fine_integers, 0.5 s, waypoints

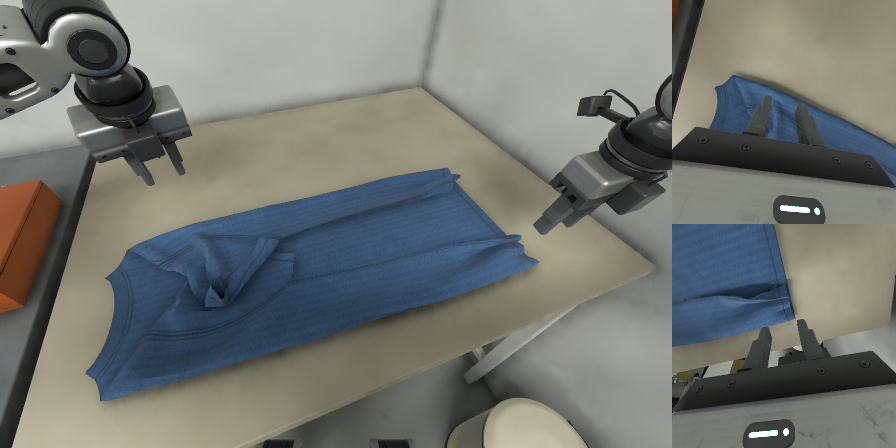R 407 -324 545, 13 4 -99, 31 -95 0, 37. L 474 263 585, 26 17 -95, 56 -83 0, 34. Base. Head 0 48. Camera 119 0 859, 67 0 -74, 0 -100 0
40693,-32400,54495,-30784,-4859,-2102,3708,47420,26261,58457,-28887,-8797,-4577,3419,0,0,0,-1,8387

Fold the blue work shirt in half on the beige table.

42847,-29722,54501,-30548,-5762,-2077,3708,47646,25822,58478,-28939,-8672,-4588,3419,-118,1,-677,-9,8379
